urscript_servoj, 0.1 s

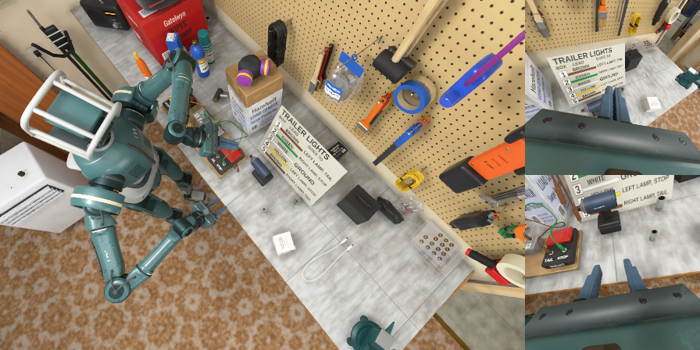R joints 58 63 -70 125 -114 37 12, 459 -114 136, 49 65 -58, 79 -61 -3, 40. L joints 129 17 -93 97 -109 94 88, 523 45 445, 82 18 -54, 21 -98 -1, 2. Torso joints 509. Base. Camera 682 -325 1274, -5 32 -95, 99 16 0
servoj([1.0185, 1.1009, -1.2140, 2.1820, -1.9920, 0.6520, 0.2079]) # right
rq_move(163) # right
servoj([2.2559, 0.2940, -1.6261, 1.6887, -1.9069, 1.6434, 1.5281]) # left
rq_move(249) # left
set_torso([0.509])
set_base([0.000, 0.000, 0.0000])

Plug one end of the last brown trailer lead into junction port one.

servoj([0.9982, 1.0864, -1.2321, 2.1557, -1.9752, 0.6026, 0.1431]) # right
servoj([2.1867, 0.2464, -1.6748, 1.6757, -1.9475, 1.5925, 1.5853]) # left
rq_move(255) # left
set_torso([0.510])
set_base([0.000, 0.000, 0.0003])
